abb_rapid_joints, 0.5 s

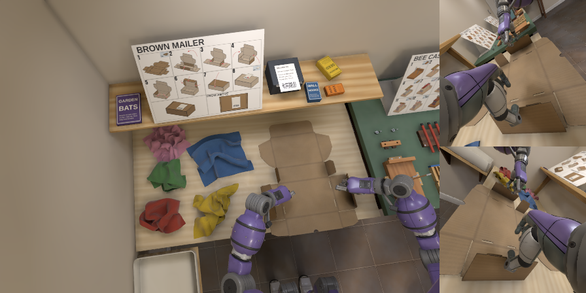R joints 60 34 -23 93 75 -78 -47, 528 -144 68, 5 12 -99, 32 94 13, 28, tips 15 17 106, 16 76 108, 6 44 75, -10 40 66. L joints 65 38 -33 91 81 -72 -47, 531 140 67, 4 -11 -99, -30 95 -12, 30, tips 15 -16 108, 16 -78 109, 6 -43 74, -10 -40 66. Torso joints 389. Base. Camera 418 406 1216, 32 -3 -95, -13 -99 -1
T_ROB_R: MoveAbsJ [60.2,33.6,-22.8,92.9,75.0,-78.4,-47.4], vmax, fine, tool0;
T_ROB_R: g_MoveTo 27.5;
T_ROB_R: Set_thumb [15.0,17.4,106.3];
T_ROB_R: Set_index [16.1,76.1,107.8];
T_ROB_R: Set_middle [6.3,43.8,74.7];
T_ROB_R: Set_ring [-9.9,40.0,66.2];
T_ROB_L: MoveAbsJ [65.5,38.3,-33.0,91.3,80.5,-72.4,-46.6], vmax, fine, tool0;
T_ROB_L: g_MoveTo 29.8;
T_ROB_L: Set_thumb [15.4,-15.6,107.6];
T_ROB_L: Set_index [16.0,-77.6,108.7];
T_ROB_L: Set_middle [5.7,-43.3,74.0];
T_ROB_L: Set_ring [-9.9,-40.3,66.2];
Set_torso [388.8];
Set_base [0.0,0.0,0.0];

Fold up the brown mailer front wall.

T_ROB_R: MoveAbsJ [41.0,35.6,-15.9,121.9,59.2,-69.0,-21.1], vmax, fine, tool0;
T_ROB_R: g_MoveTo 27.7;
T_ROB_R: Set_thumb [16.0,17.4,106.3];
T_ROB_R: Set_index [15.9,76.5,108.2];
T_ROB_R: Set_middle [6.3,43.8,74.8];
T_ROB_R: Set_ring [-9.9,40.0,66.3];
T_ROB_L: MoveAbsJ [78.6,25.2,-41.0,73.8,78.0,-79.0,-55.3], vmax, fine, tool0;
T_ROB_L: g_MoveTo 56.9;
T_ROB_L: Set_thumb [16.5,2.6,124.7];
T_ROB_L: Set_index [15.2,-95.6,125.2];
T_ROB_L: Set_middle [5.7,-43.3,74.1];
T_ROB_L: Set_ring [-9.9,-40.3,66.3];
